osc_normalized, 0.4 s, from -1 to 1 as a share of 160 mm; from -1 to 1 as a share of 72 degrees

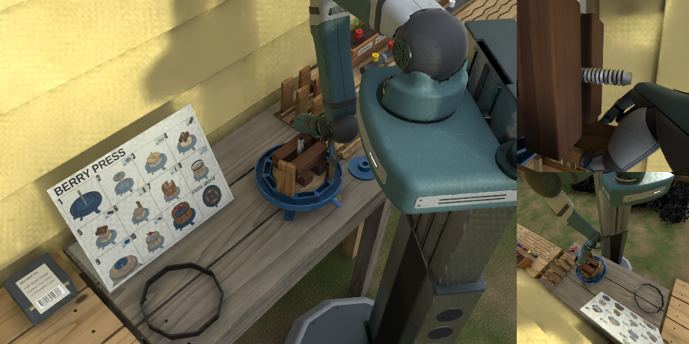R 153 -377 147, -35 -60 -72, 86 -51 1, 27, tips 15 17 125, 15 72 125, 6 46 63. Base. Camera 401 710 1153, -6 -68 -73, -100 9 -1

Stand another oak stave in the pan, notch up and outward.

[0.005, 0.000, -0.023, 0.003, 0.000, 0.000, 0.76, -0.005, -0.011, -0.001, 0.000, 0.012, 0.004, 0.000, 0.000, 0.000, 0.000, 0.000, 0.000]
